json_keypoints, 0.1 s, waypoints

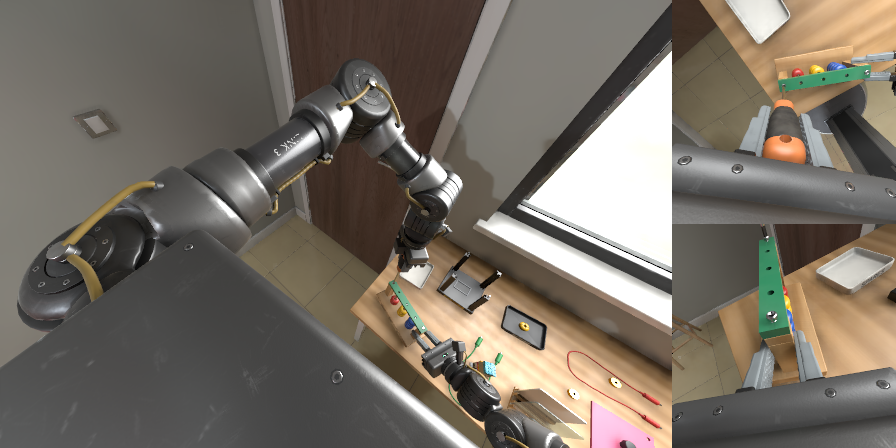R 412 -73 73, 43 77 -47, 87 -49 0, 24. L 495 70 265, 0 0 -100, -79 -62 0, 32. Base. Camera 110 44 866, 50 36 -78, 59 -81 0
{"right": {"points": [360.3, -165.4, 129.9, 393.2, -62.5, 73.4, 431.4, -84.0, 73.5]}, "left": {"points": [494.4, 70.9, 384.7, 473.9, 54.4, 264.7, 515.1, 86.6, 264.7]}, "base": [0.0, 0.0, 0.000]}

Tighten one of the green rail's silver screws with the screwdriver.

{"right": {"points": [360.8, -165.0, 131.7, 396.0, -63.9, 74.2, 428.9, -82.5, 74.2]}, "left": {"points": [494.6, 71.4, 381.6, 484.7, 69.7, 261.6, 504.6, 71.6, 261.6]}, "base": [0.5, 0.0, 0.000]}
